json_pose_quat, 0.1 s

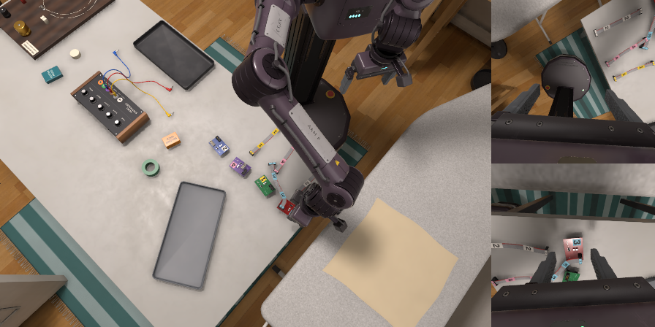R 553 -285 69, -13 -11 -99, 66 -75 0, 58. L 303 -50 256, 0 0 -100, 0 -100 0, 110. Camera 697 -485 1022, -31 9 -95, 24 97 1
{"right": {"position": [0.553, -0.285, 0.069], "rotation": [0.028, 0.932, 0.352, -0.081], "gripper": 0.058}, "left": {"position": [0.303, -0.050, 0.256], "rotation": [0.001, -1.000, 0.001, 0.001], "gripper": 0.110}}

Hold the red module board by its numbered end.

{"right": {"position": [0.553, -0.285, 0.062], "rotation": [0.029, 0.932, 0.352, -0.081]}, "left": {"rotation": [0.001, -1.000, 0.000, 0.001]}}
